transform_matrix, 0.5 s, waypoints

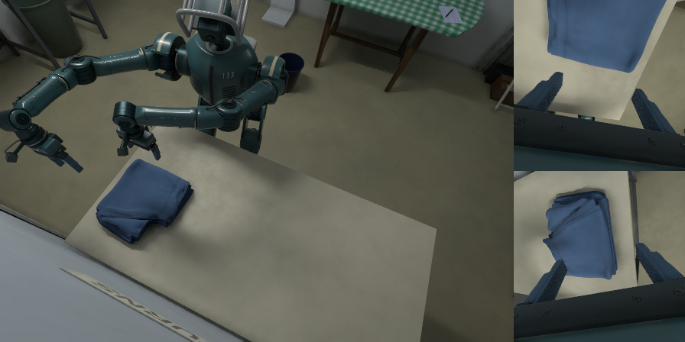R 582 -365 1049, 10 33 -94, -13 -93 -34, 100. L 453 -150 1048, -2 -6 -100, -14 -99 6, 100. Base. Camera 872 346 1915, -46 -9 -88, -27 96 4
right matrix: 0.986 -0.133 0.098 0.582 -0.159 -0.931 0.328 -0.365 0.048 -0.339 -0.940 1.049; gripper: 0.100
left matrix: 0.990 -0.139 -0.020 0.453 -0.140 -0.988 -0.062 -0.150 -0.011 0.064 -0.998 1.048; gripper: 0.100
base: 0.000 0.000 0.000

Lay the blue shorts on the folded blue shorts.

done
